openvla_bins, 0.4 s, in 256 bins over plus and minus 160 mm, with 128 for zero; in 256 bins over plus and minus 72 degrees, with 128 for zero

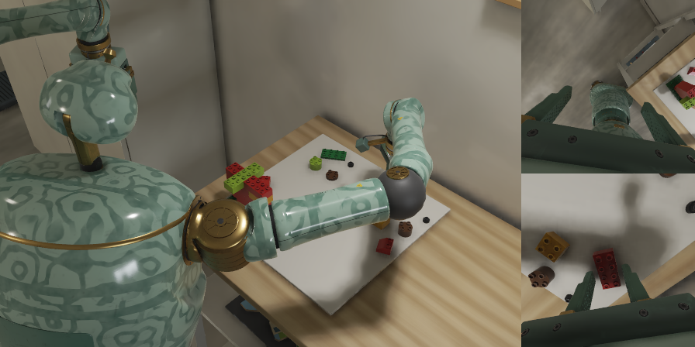R 317 33 1459, 4 74 67, -19 -66 73, 43. L -341 -171 1376, 4 74 67, 97 14 -21, 110. Base. Camera 1822, -4 -74 -67

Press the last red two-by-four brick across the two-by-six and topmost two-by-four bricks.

129 137 135 128 127 127 100 128 128 128 128 128 128 255 128 128 128
